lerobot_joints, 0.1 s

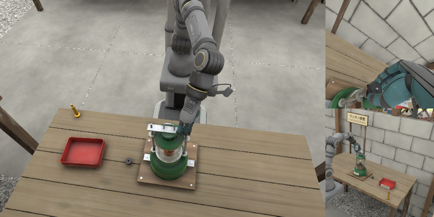R joints 10 14 28 88 -36 56 55, 548 56 291, -1 0 -100, 90 -44 -1, 19, tips 14 23 104, 17 55 106, 4 54 105. Torso joints 475. Base. Camera 907 44 868, -59 -11 -80, -15 99 -2
{"j1.pos": 10.4, "j2.pos": 13.7, "j3.pos": 27.7, "j4.pos": 88.3, "j5.pos": -36.3, "j6.pos": 55.8, "j7.pos": 55.4, "grip.pos": 24, "thumb_x.pos": 14.0, "thumb_y.pos": 22.8, "thumb_z.pos": 104.1, "index_x.pos": 17.2, "index_y.pos": 55.1, "index_z.pos": 105.6, "middle_x.pos": 3.5, "middle_y.pos": 54.2, "middle_z.pos": 104.7, "t1.pos": 475.1, "forward.pos": 0.0, "left.pos": 0.0, "turn_left.pos": 0.0}

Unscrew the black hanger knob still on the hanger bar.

{"j1.pos": 27.2, "j2.pos": 11.1, "j3.pos": 35.8, "j4.pos": 92.5, "j5.pos": -8.2, "j6.pos": 41.9, "j7.pos": 3.0, "grip.pos": 6, "thumb_x.pos": 14.9, "thumb_y.pos": 45.7, "thumb_z.pos": 96.2, "index_x.pos": 16.7, "index_y.pos": 37.5, "index_z.pos": 99.3, "middle_x.pos": 3.7, "middle_y.pos": 48.6, "middle_z.pos": 102.7, "t1.pos": 475.0, "forward.pos": -0.2, "left.pos": 0.1, "turn_left.pos": 0.0}
